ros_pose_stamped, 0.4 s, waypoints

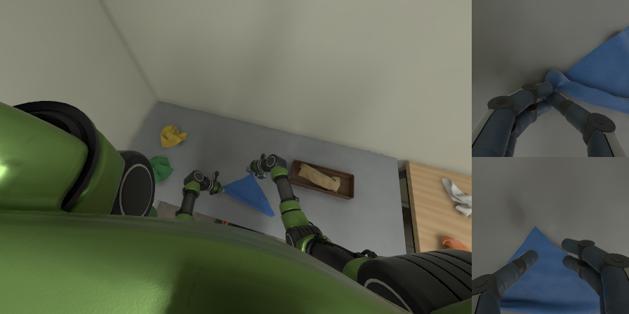R 430 5 868, 1 0 -100, 0 -100 0, 28, tips 0 -23 145, 12 22 147, -12 22 147. L 289 189 830, 17 -7 -98, 1 -100 7, 0, tips 0 6 146, 12 -6 147, -12 -5 147. Base. Head 18 66. Camera 89 19 1823, 39 13 -91, 30 -95 0
right_pose: {position: {x: 0.4302, y: 0.0051, z: 0.8681}, orientation: {x: -1.000, y: -0.002, z: -0.007, w: 0.000}}
right_gripper: {position: 0.0281}
right_thumb: {thumb_x: 0.0000, thumb_y: -0.0234, thumb_z: 0.1455}
right_index: {index_x: 0.0115, index_y: 0.0218, index_z: 0.1467}
right_middle: {middle_x: -0.0115, middle_y: 0.0219, middle_z: 0.1466}
left_pose: {position: {x: 0.2892, y: 0.1887, z: 0.8297}, orientation: {x: 0.996, y: 0.006, z: 0.086, w: 0.036}}
left_gripper: {position: 0.0000}
left_thumb: {thumb_x: 0.0000, thumb_y: 0.0061, thumb_z: 0.1460}
left_index: {index_x: 0.0115, index_y: -0.0062, index_z: 0.1472}
left_middle: {middle_x: -0.0115, middle_y: -0.0051, middle_z: 0.1471}
base: {forward: 0.0000, left: 0.0000, turn_left: 0.000}
head: {pan: 0.310, tilt: 1.145}

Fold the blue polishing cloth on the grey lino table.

right_pose: {position: {x: 0.4395, y: 0.0198, z: 0.8613}, orientation: {x: -1.000, y: 0.000, z: -0.001, w: -0.001}}
right_gripper: {position: 0.0280}
right_thumb: {thumb_x: 0.0000, thumb_y: -0.0233, thumb_z: 0.1454}
right_index: {index_x: 0.0115, index_y: 0.0214, index_z: 0.1466}
right_middle: {middle_x: -0.0115, middle_y: 0.0220, middle_z: 0.1466}
left_pose: {position: {x: 0.2891, y: 0.1887, z: 0.8297}, orientation: {x: 0.996, y: 0.006, z: 0.086, w: 0.036}}
left_thumb: {thumb_x: 0.0000, thumb_y: -0.0037, thumb_z: 0.1416}
left_index: {index_x: 0.0115, index_y: 0.0008, index_z: 0.1443}
left_middle: {middle_x: -0.0115, middle_y: 0.0028, middle_z: 0.1442}
base: {forward: 0.0001, left: 0.0000, turn_left: 0.000}
